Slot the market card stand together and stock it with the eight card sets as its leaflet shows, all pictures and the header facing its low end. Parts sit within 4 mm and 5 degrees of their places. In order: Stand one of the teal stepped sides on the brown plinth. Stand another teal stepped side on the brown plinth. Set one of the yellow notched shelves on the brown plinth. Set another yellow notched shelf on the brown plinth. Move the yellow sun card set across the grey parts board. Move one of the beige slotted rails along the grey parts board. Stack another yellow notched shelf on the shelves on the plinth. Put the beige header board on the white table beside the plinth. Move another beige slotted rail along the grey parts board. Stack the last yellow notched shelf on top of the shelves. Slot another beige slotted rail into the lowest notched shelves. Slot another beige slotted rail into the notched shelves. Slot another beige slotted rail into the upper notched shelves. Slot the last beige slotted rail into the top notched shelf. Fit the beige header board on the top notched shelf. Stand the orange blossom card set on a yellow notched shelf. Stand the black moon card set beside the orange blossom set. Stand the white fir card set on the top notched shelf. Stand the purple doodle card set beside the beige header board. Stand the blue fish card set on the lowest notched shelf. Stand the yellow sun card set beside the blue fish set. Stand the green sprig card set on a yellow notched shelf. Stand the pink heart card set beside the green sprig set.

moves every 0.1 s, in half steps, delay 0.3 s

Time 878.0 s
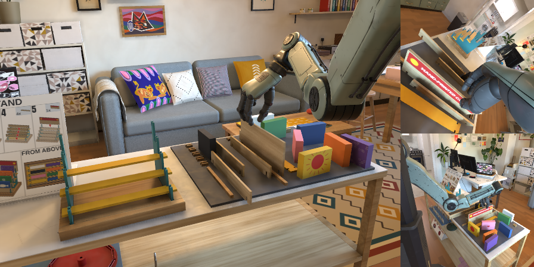C520 R540582499493598520406500466020t519537649i531576650m508576650r487548580e572544419

R500504500
hold
Rt500503500i500498500m500498500
Rt500506500i500495500m500495500
Rt500506500i500495500
Rt500506500i500495500m500495500
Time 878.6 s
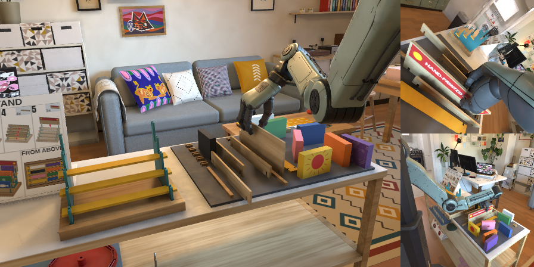C520 R540587499493598520406500466020t519537649i531576650m508576650r487548580e572544418

Rt500505500i500495500m500495500
Rt500505500i500495500m500495500
Rt500506500i500494500m500495500
Rt501506498i499497499m500498499
Rt502516494i498493497m500494496r500501497
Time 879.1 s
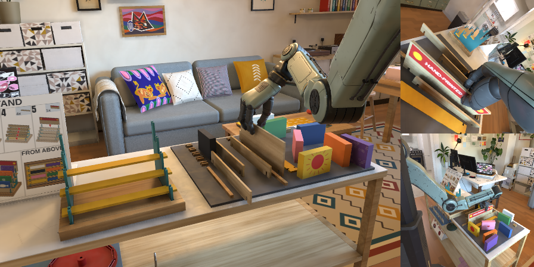C520 R540587499493598520406500466004t519545649i531568650m508568650r487548580e572544418

Rt503525489i497489495m499490494r500500496
Rt503527488i498487494m499488493
Ri498486494m499487494r500500497
Rt503526489r500500497
Rr500500497
